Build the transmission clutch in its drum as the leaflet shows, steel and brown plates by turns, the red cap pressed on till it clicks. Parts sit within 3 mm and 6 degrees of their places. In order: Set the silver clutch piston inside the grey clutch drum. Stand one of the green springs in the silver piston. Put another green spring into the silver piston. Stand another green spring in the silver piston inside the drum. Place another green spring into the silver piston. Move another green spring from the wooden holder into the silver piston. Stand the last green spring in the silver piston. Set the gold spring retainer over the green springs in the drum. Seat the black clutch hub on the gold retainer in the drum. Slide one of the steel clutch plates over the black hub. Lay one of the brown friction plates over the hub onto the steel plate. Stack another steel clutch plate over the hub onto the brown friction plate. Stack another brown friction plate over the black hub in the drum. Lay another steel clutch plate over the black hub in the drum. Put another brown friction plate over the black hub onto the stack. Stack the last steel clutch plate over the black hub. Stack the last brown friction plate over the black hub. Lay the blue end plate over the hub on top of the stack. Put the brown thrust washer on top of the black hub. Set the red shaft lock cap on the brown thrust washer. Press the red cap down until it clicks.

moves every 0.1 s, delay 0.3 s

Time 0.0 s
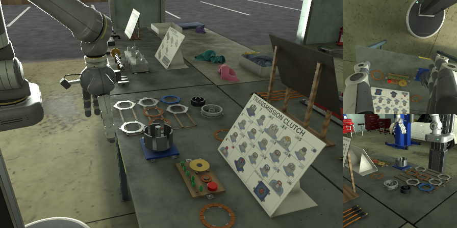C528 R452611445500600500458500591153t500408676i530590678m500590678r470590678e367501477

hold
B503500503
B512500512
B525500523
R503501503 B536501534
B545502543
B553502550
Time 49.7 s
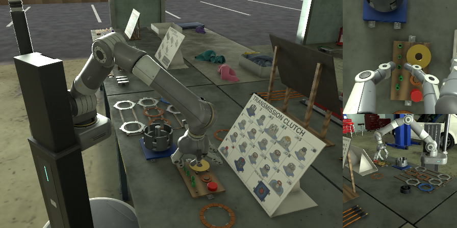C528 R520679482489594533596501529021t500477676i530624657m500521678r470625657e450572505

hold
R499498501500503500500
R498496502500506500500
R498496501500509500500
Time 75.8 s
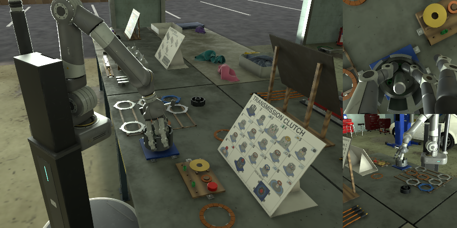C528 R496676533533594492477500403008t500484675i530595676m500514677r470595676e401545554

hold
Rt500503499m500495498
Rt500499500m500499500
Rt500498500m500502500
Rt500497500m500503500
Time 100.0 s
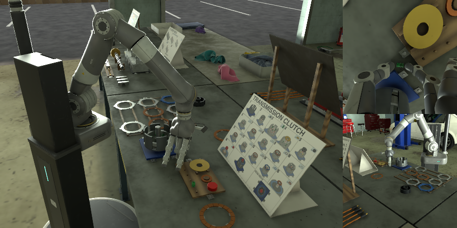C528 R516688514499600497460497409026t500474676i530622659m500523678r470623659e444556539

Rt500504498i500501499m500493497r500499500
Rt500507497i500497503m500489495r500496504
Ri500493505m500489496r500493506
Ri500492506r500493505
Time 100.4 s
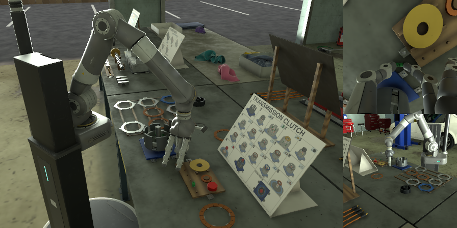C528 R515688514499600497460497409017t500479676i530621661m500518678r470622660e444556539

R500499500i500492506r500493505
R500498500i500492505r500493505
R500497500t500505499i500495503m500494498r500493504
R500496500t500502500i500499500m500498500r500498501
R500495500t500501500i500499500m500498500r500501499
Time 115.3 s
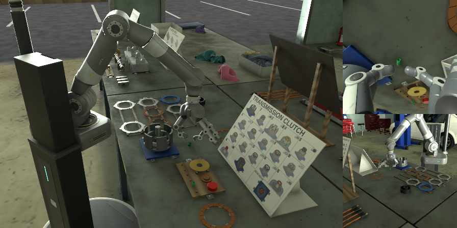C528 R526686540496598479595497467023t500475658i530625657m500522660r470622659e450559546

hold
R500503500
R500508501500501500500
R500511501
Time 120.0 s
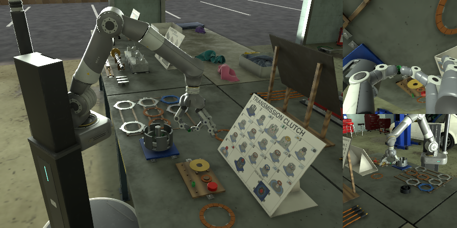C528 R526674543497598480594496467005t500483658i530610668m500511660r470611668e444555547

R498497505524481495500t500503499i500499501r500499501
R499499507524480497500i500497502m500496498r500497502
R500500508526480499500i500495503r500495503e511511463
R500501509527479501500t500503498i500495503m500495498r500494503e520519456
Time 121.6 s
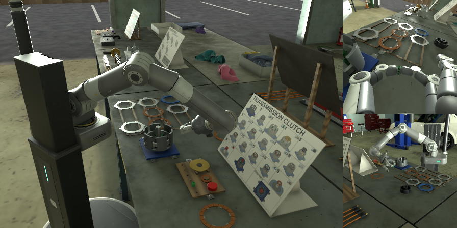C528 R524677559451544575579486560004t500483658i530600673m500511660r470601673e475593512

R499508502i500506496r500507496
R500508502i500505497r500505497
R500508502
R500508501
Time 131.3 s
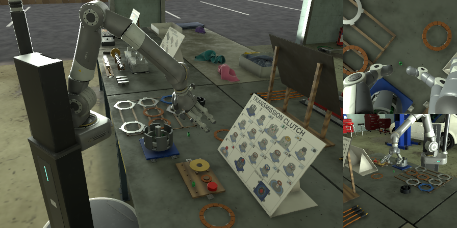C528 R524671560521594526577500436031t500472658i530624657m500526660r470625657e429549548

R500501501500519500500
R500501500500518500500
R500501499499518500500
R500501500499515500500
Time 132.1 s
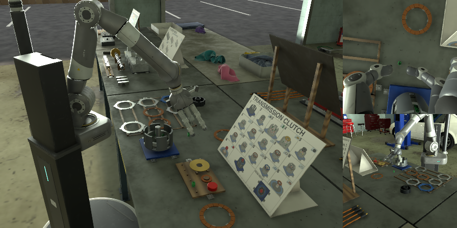C528 R524672560532594511533500406031t500472658i530624657m500526660r470625657e423547552

R500500500499503500500
R500500500499504500500
R500500501500504500500
R500501500500504500500
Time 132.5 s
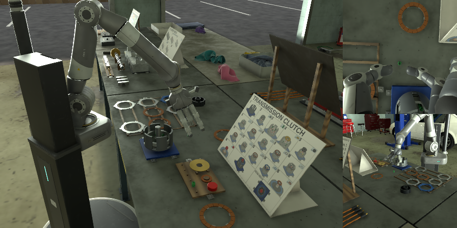C528 R524672560533594509526500403031t500472658i530624657m500526660r470625657e423547553

R500501500500504500500
R500500500500503500500
R500500500500503500500
R500500500500504500500
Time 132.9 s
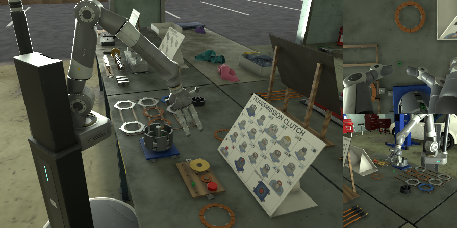C528 R524673560533594507520500402031t500472658i530624657m500526660r470625657e423547553

R500500500500504500500
hold
hold
hold
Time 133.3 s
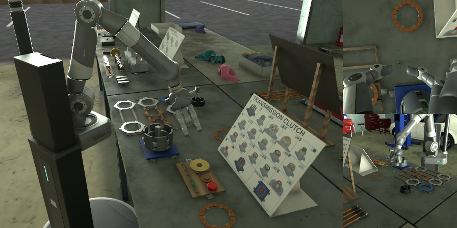C528 R524673560533594505514500401031t500472658i530624657m500526660r470625657e423547554

Rt500493507m500507507
Rt500476518m500527518
Rt500455520m500549519
Rt500446510m500553508
Rt500464502m500535500
Rt500481497m500517497
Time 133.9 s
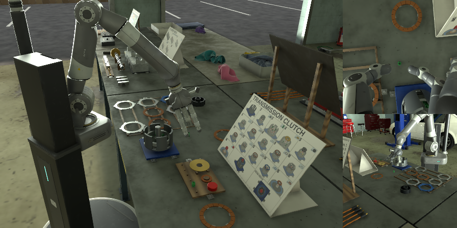C528 R524673560534594505514500401050t500463666i530624657m500536670r470625657e423547554

Rt500490497
hold
Rt500502499m500496500
Rt500511500m500488500
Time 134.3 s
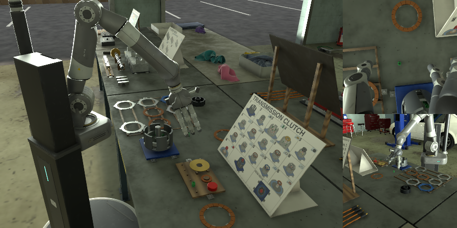C528 R524673560534594505514500401152t500413678i530624657m500589678r470625657e423547554

Rt500511500m500488500
Rt500510499m500489499
Rt500507499m500489499
Rt500506500m500488500
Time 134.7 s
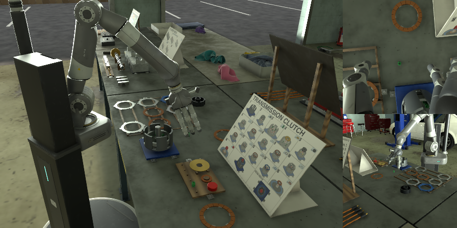C528 R524673560534594505514500401147t500414677i530624657m500584679r470625657e423547554

Rt500506500m500487500
Rt500507500m500487501
Rt500508499m500488500
Rt500508499m500488500
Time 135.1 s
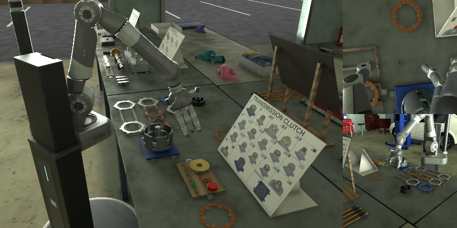C528 R524673560534594505514500401121t500425676i530624657m500568678r470625657e423547554

Rt500509500m500488500
Rt500509500m500488500
Rt500510500m500488500
Rt500510500m500488500
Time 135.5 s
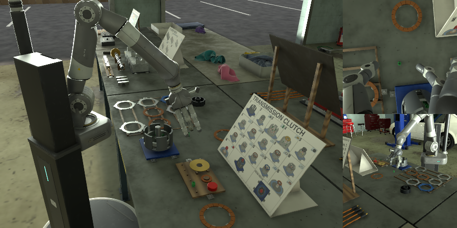C528 R524673560534594505514500401097t500433676i530624657m500553678r470625657e423547554

Rt500510500m500488500
Rt500511500m500488500
Rt500512500m500488500
Rt500512500m500495500
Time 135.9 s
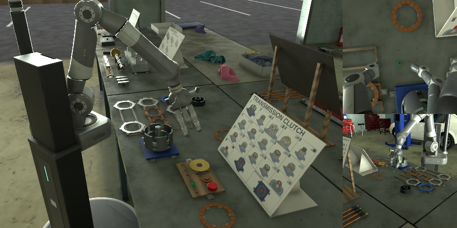C528 R524673560534594505514500401072t500444676i530624657m500538678r470625657e423547554

Rt500512500m500495500
Rt500512500m500496500
Rt500512500
Rt500513500
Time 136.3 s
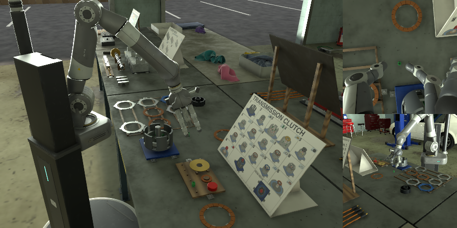C528 R524673560534594505514500401045t500457676i530624657m500525678r470625657e423547554

Rt500502499m500496499
Rt500504498i500496503m500491497r500496503
Rt500501500i500501500m500499500r500500501
Rt500506499i500499502m500496498r500498502
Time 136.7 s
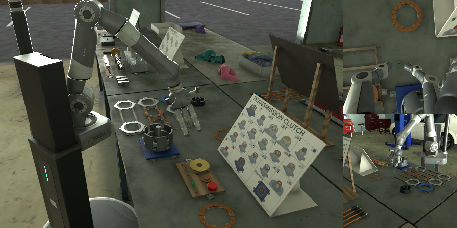C528 R524673560534594505514500401028t500471676i530624657m500521678r470625657e423547554

Rt500509498i500495505m500491497r500495505
Rt500500501i500500499m500504501r500502499
Rt500501500i500501499m500501500r500501499
R499501500500501500500t500499502i500505496m500509503r500503497
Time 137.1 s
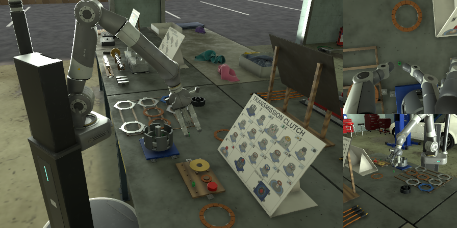C528 R524673560534594505514500401020t500474675i530625657m500517677r470623658e423547554

R499504500500503500500t500500501m500505502r500503497
R500508501500506499500i500503497r500505496
R500515501500509500500
R500520500500511500500r500503497
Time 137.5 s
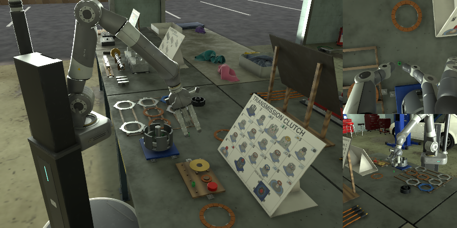C528 R524673560534594504513500401017t500477675i530622660m500517677r470621660e423547554

R500518500500508500500
R500513501500504500500
hold
R499502500500501500500
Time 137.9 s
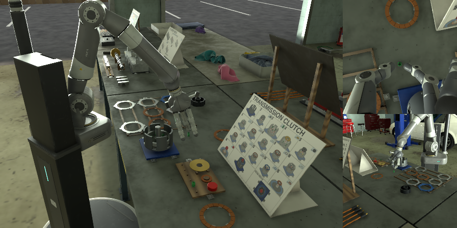C528 R524679560534594500500500400021t500477676i530624657m500520678r470625657e426548556

hold
R500500500
hold
hold
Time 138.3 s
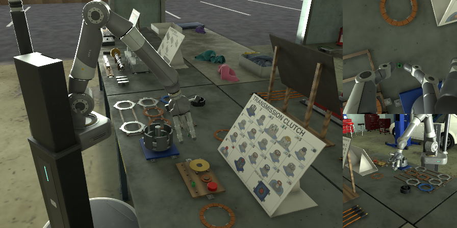C528 R524683560534594499496500400021t500477676i530624657m500520678r470625657e429549557

R500504500e503501497
R499508500
R499509499
R500508500
hold
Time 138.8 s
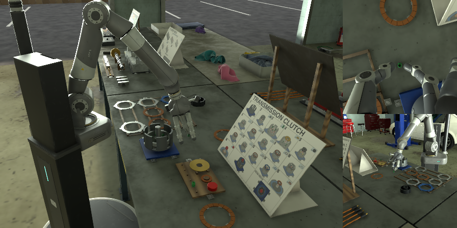C528 R524683560534594499496500400021t500477676i530624657m500520678r470625657e430549557

hold
hold
Rt500504500m500495500
Rt500505500
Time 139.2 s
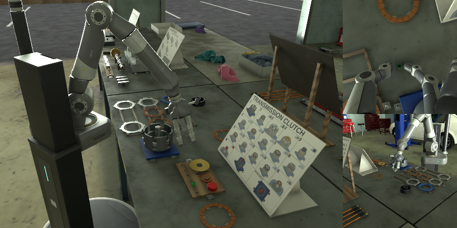C528 R524687560534594499496500400021t500477676i530624657m500520678r470625657e432550557

Rt500505500m500494500
Rt500505500m500495500
Rt500502500m500497499r500499501
Rt500504498i500497503m500493497r500496503
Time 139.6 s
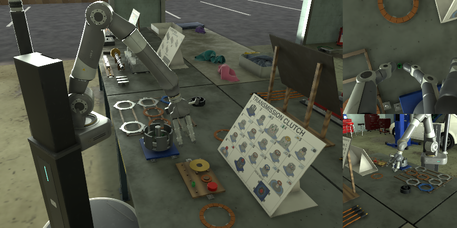C528 R524686560534594499496500400015t500479676i530624657m500517678r470625657e432550557

Rt500506497i500493506m500489495r500493506
Rt500507497i500493506m500489495r500492506
R500499500t500508497i500492506m500489496r500492506
R500493500i500492506r500492506
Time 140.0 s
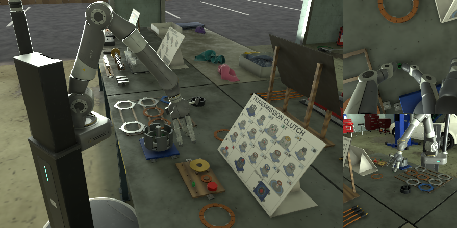C528 R524686560534594499496500400010t500482676i530624657m500514678r470624658e432550557

R500486500i500492506r500492505
R500482500i500492505r500492505
R499482500i500492505r500492505
R500483500i500493504r500492505
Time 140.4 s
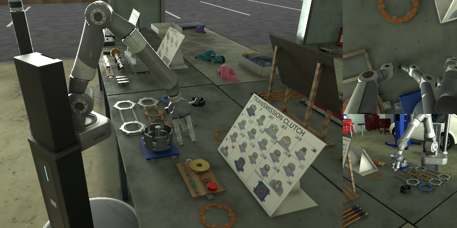C528 R524685560534594499496500400008t500483675i530614665m500513678r470614665e431550557

R500483500i500493504r500492505
R500483500i500494503r500491504
R500483500
R500483499i500496502r500496502
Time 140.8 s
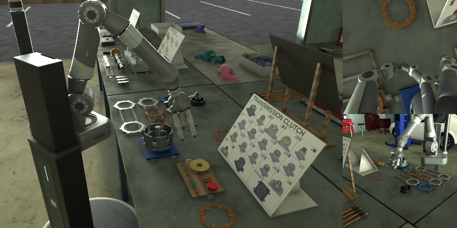C528 R524677560534594499496500400008t500483675i530605672m500513678r470604672e425548556

R500483498
R500483496i500497501
R500484494499501500500
R500485491499505500500i500498501
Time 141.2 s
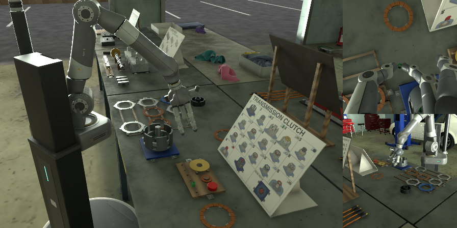C528 R524670560534594499496500400008t500483675i530599675m500513678r470595676e420547555

R500486488500510500500
R497488480500520500500
R493492473500529500500
R484494471500533500500
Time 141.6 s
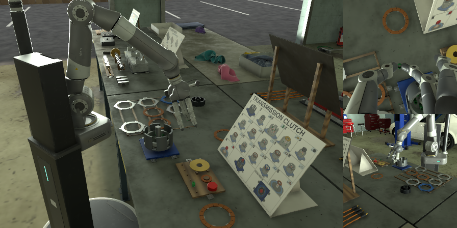C528 R523662557534594497493500400008t500483675i530596676m500513678r470595676e416546553

R474496470500535500500
R465498470499534500500
R459500472499532501500
R459502475499532501500
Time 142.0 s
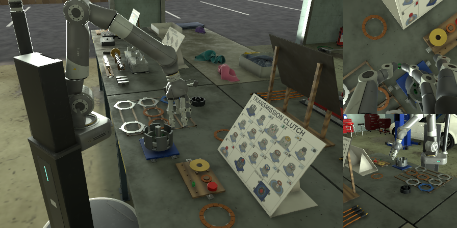C528 R519658546531594485455500411008t500483675i530595677m500513678r470595677e412545552

R462505478499532501500
R470511483499527501500
R479517488499519501500
R486523493500509501500
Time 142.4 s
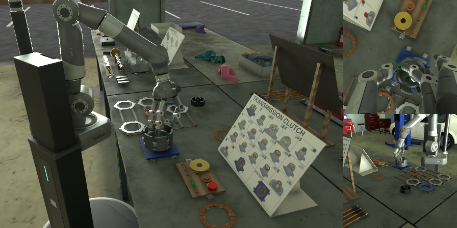C528 R502658534520594472417501444008t500483675i530595677m500513678r470595677e402545550

R492526496
R496525498
R499521500
R500512500
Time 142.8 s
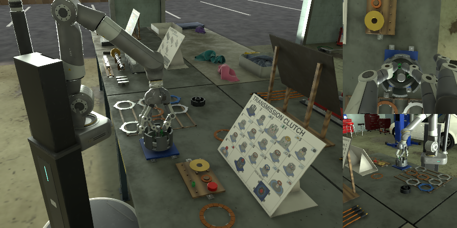C528 R492665528510594468404500471008t500483675i530595677m500513678r470595677e402545550

hold
R499500500
hold
hold
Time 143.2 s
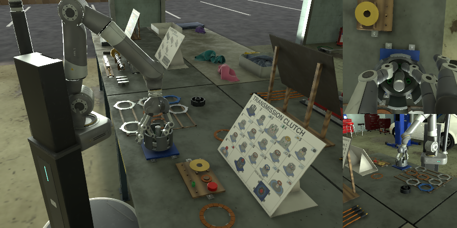C528 R491674528510594467404500471008t500483675i530595677m500513678r470595677e408545551

hold
R501500499
R501501499
hold
hold
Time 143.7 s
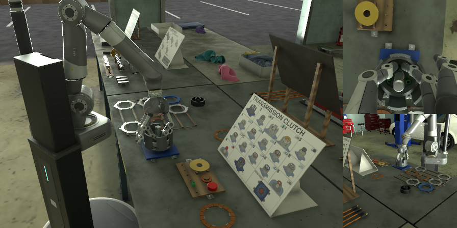C528 R490674528510594468404500471008t500483675i530595677m500513678r470595677e408545551

R500501500
R500502500
R500503500
R500503500
R500503500
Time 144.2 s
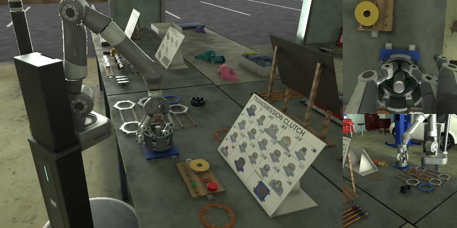C528 R491674527510594468404500471008t500483675i530595677m500513678r470595677e409545551

R500503499
hold
hold
hold
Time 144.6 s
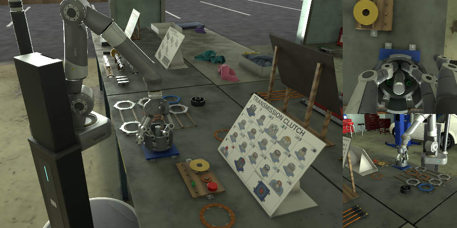C528 R491676527510594467404500471008t500483675i530595677m500513678r470595677e410545551

Rt500504499m500495498
Rt500501500m500499500
Rt500498500m500501500
Rt500497500m500503500
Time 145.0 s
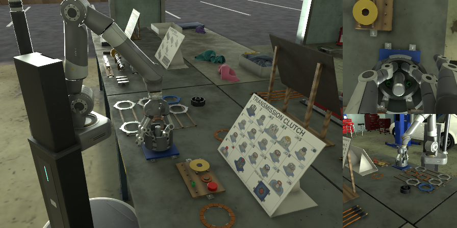C528 R491676527510594468404500471008t500483675i530595677m500513678r470595677e410545551

Rt500496500m500504500
R500500500m500504500
Rm500504500
Rm500505500
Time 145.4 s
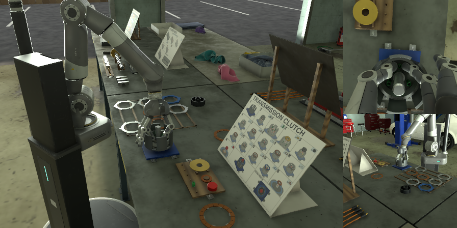C528 R491676527510594468404500471011t500481676i530595677m500515678r470595677e410545551

Rt500498500
Rt500497500m500506501
Rm500507502
hold
R500499500t500497500m500508502
Rt500496500m500508502
R500493499
R500483499m500507502
